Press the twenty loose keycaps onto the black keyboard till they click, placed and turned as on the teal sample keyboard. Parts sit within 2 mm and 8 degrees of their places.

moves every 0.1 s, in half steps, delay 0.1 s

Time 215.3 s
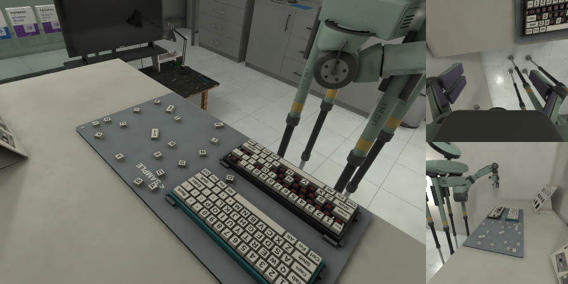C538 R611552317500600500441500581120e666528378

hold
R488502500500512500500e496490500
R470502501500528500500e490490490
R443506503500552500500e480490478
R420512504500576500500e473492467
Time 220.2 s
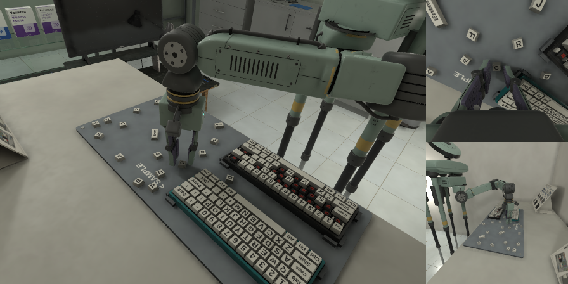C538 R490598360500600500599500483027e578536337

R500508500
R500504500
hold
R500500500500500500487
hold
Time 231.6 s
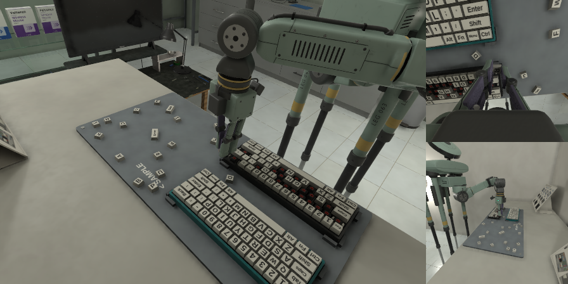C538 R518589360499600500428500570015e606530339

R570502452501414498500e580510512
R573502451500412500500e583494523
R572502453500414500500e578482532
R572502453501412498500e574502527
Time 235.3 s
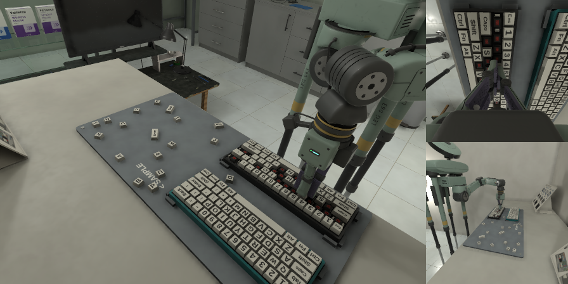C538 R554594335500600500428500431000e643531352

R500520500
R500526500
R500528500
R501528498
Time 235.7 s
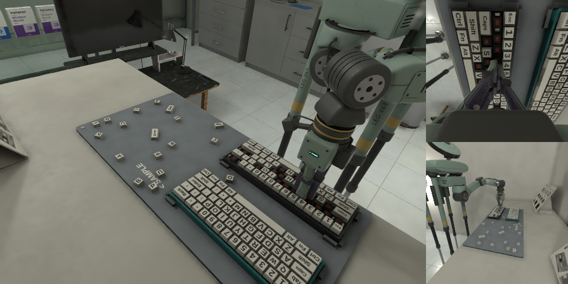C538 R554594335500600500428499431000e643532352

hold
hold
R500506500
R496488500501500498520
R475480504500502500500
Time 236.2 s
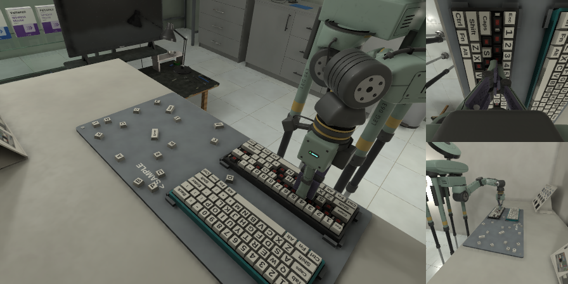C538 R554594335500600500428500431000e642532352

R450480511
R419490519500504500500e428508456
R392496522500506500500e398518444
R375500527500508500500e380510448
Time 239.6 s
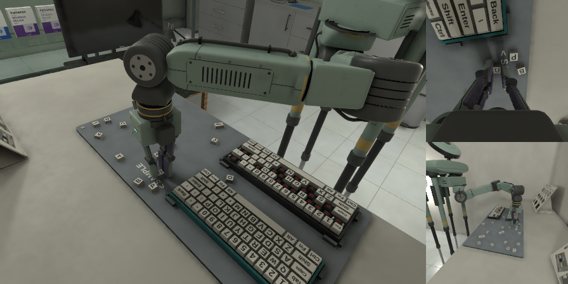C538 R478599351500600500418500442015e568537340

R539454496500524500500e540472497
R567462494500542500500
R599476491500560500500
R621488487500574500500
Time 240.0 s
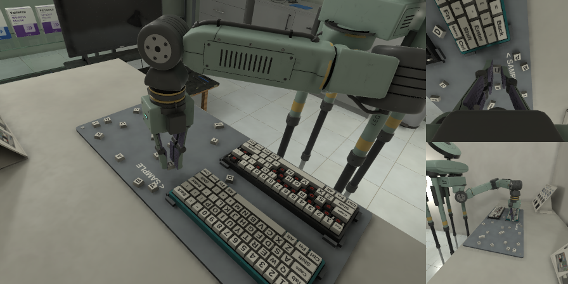C538 R492589350500600499405500469015e582534337

R630498487501580498500e626520487
R632502488501582498500e630524496
R632504488501582498500e631530506
R630504487501580498500e624536516
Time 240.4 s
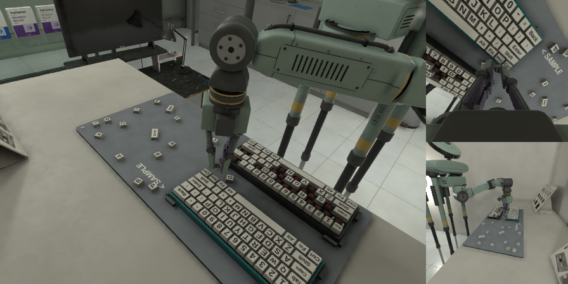C538 R517589348499600499402499521015e610539337

R614504488502570496500
R596504491502560496500
R570504493501544498500e568506526
R546504496501528498500e546480525
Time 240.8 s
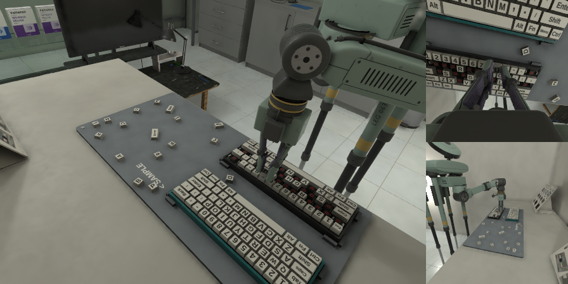C538 R541590346499600500426499567015e631545342

R524502497501516498500e525480516
hold
hold
hold
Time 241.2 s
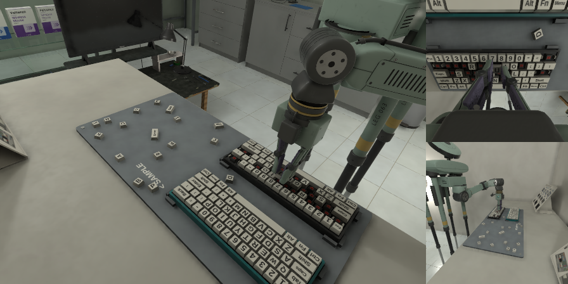C538 R544590345499600500431499572015e634542344

hold
R500508500
R500514500
R500514500
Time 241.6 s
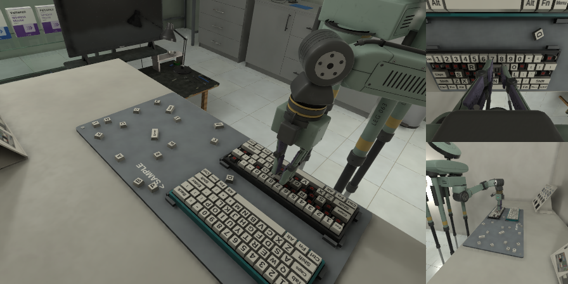C538 R544592345500600500431500572015e634543344

R499512502
R499508502
R500504500500500500506
hold
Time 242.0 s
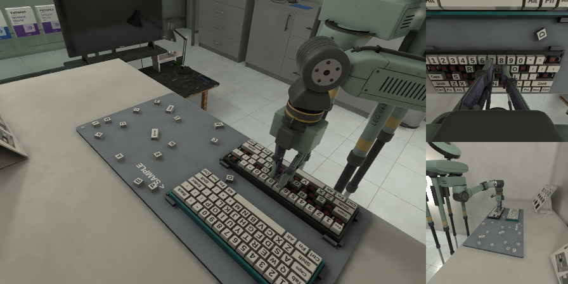C538 R544593345500600500431500572017e634544343

hold
hold
hold
R500494500
R500490500500500500479
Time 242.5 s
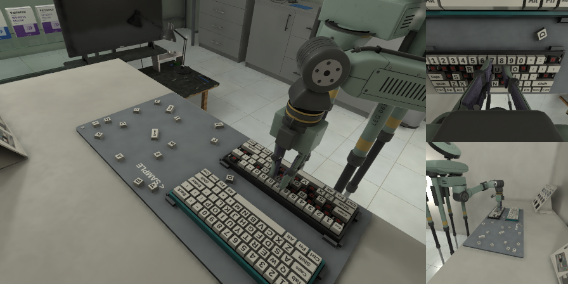C538 R544593345500600500431500572021e634544344

hold
hold
R500500500
hold
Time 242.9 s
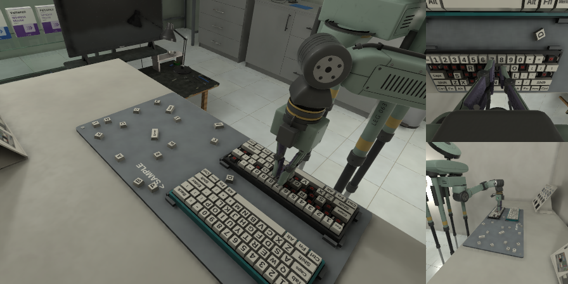C538 R544592345500600500431500572001e634544344

hold
R500502500
R500510500
R500518500
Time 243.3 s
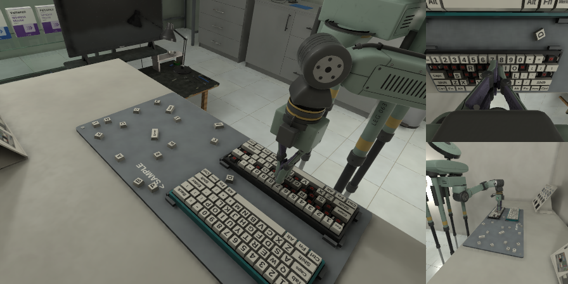C538 R544592345500600500431500572000e634544343

R500520500
R500520500
R500524500
R500528500
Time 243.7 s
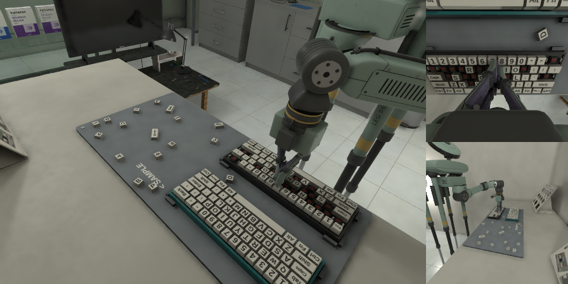C538 R544594345500600500431500572000e634545343

hold
hold
R500508500
R498488504500500500520
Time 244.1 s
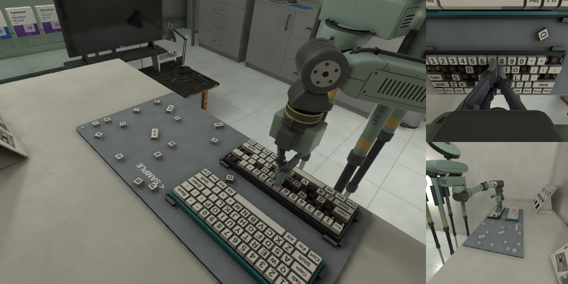C538 R544594345500600500431500572000e634545343

R489480519500504500500e489482499
R480480539500510500500e476478494
R466490561500514500500e460484485
R456498579500518500500e443486480
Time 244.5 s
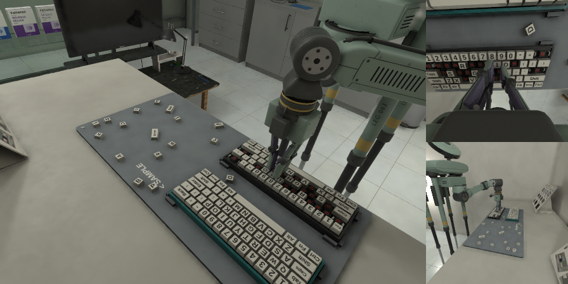C538 R540591353500600499435501576021e629542342

R449500593502520501500e430484477
R450500595502520501500e419482481
R449500597500522500500e409480482
R448502599502522501500e402480487
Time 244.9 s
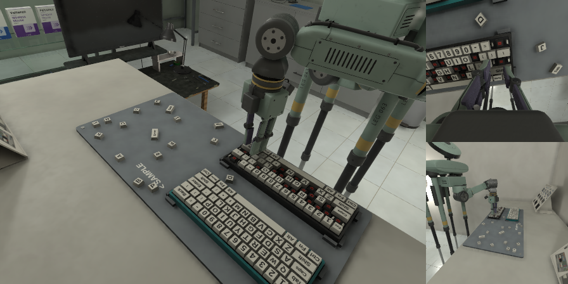C538 R529591374500600499448501586026e611537337

R448502595502522501500
R448504595502522501500
R454504584502520501500
R462504573502516501500e416486511
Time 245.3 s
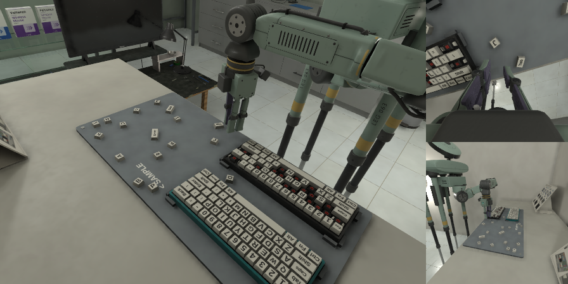C538 R517592396500600500464500593026e588534337

R473502553502512501500
R481502535500508500500
R490502515
hold
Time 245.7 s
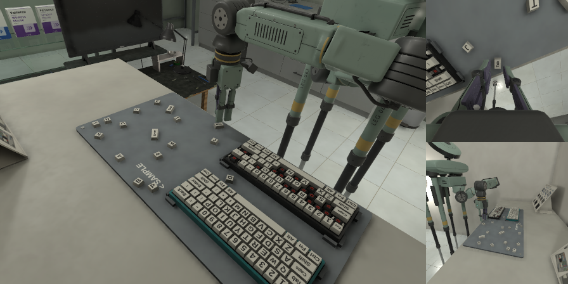C538 R514592402500600499468501595026e578532339

R500500500
hold
hold
R501514498
R501528498500502500500
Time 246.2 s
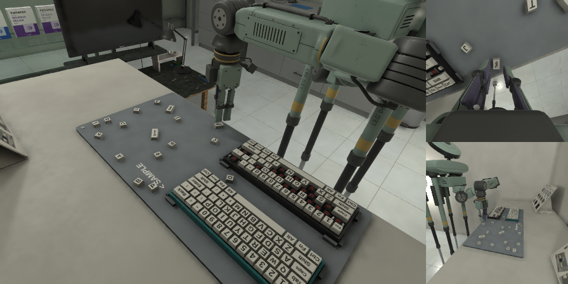C538 R514592402500600500468500595026e578532339

R499532497
R500526500
R500516500
R500508500
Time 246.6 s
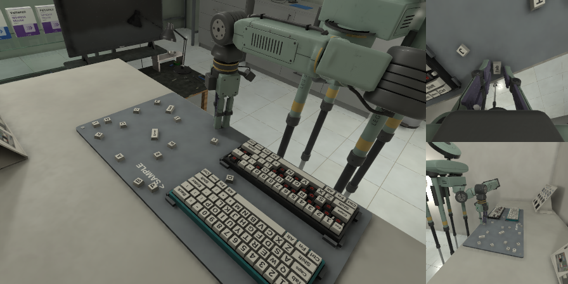C538 R514599402500600500469500595026e577535338

hold
hold
R500500500500500500487
hold
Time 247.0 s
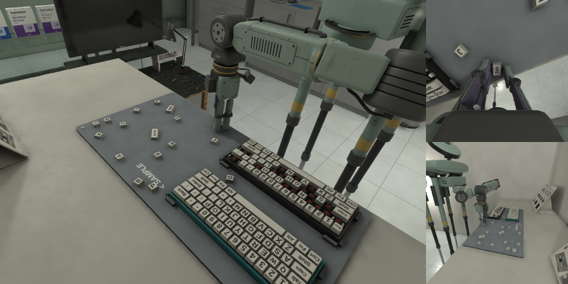C538 R514599402500600500469500595024e577535338

hold
hold
hold
hold
R503478495
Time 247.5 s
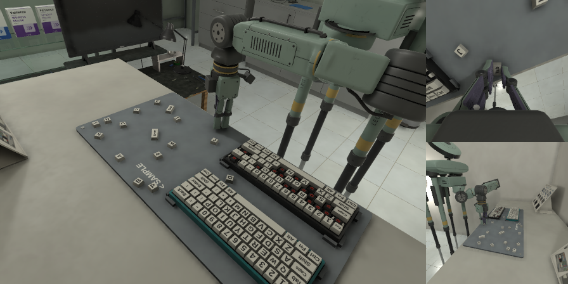C538 R514599402500600500469500595015e577535338

R507458488500504500500
R521454470500512500500e546490496
R534464450500520500500e569504490
R550478427500528500500e593528485
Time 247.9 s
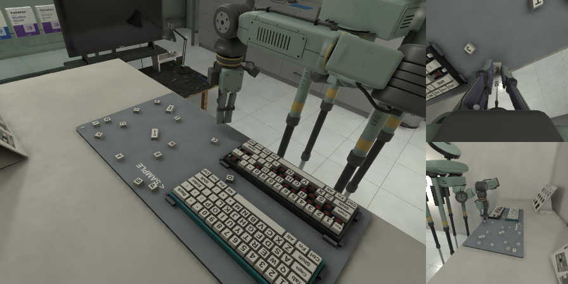C538 R518590396500600500477500597015e586534337

R559490409500536500500e613546485
R562498404500538500500e613552494
R566500402499540497500e620534507
R566502402499540497500e614512522
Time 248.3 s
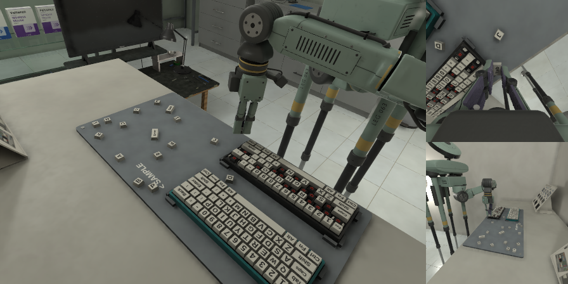C538 R531589375499600500505500600015e612544336

R566502402498538499500e613492535
R567502400498538499500e602496538
R565502403498538499500e591492541
R564502405500540500500e579504539
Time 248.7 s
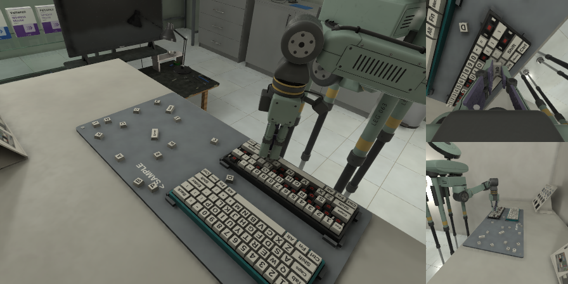C538 R544589357500600501530500595015e635543344

R565502403498540499500e566498539
R563502402498538499500e553492536
R562502404498538499500e542506528
R555502416498534499500e530506521
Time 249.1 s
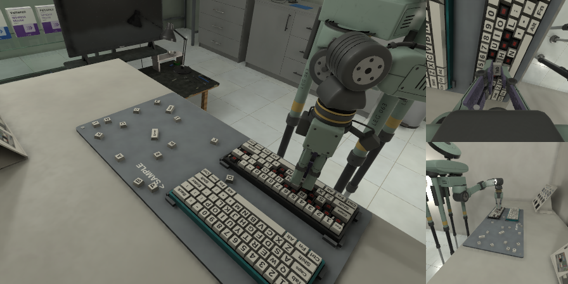C538 R558590335500600501556500583015e647544351

R549504429498530499500e522486522
R533502448498522499500e515484515
R522500464498514499500e508496507
R511502481e504502502
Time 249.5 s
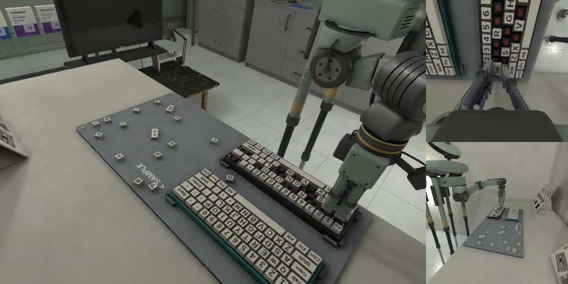C538 R568590321500600501571500570015e650543355

hold
hold
R499498502
hold
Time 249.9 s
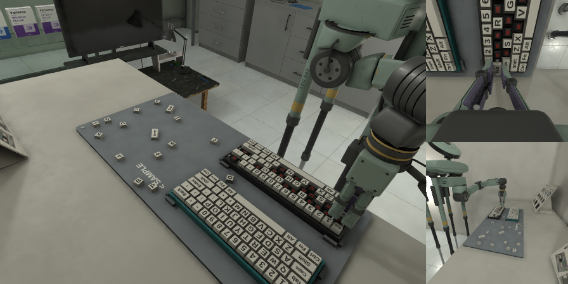C538 R568590320500600500572500570015e651543355

hold
hold
R500508500
R500514500
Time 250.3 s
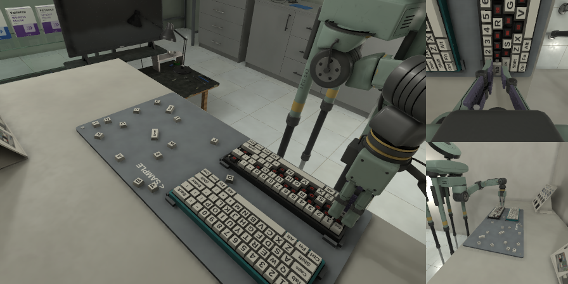C538 R568591320500600500572500570015e651543355

R500514500
R500510500
R500508500
R500504500500502500506
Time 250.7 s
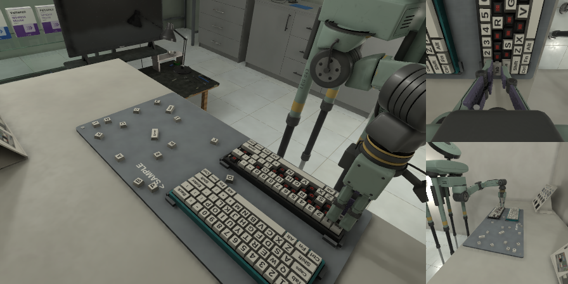C538 R568593320500600500572500570015e651545354

R500502500
hold
hold
hold
R499494502
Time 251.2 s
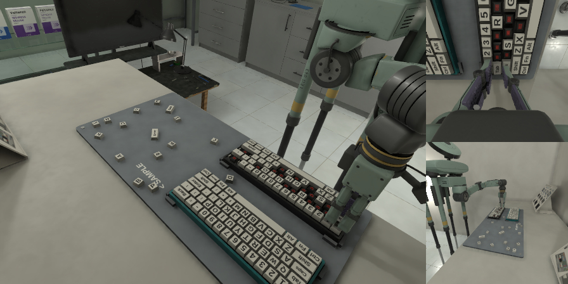C538 R568593320500600500572500569021e651545354

R499490502500500500479
hold
hold
hold
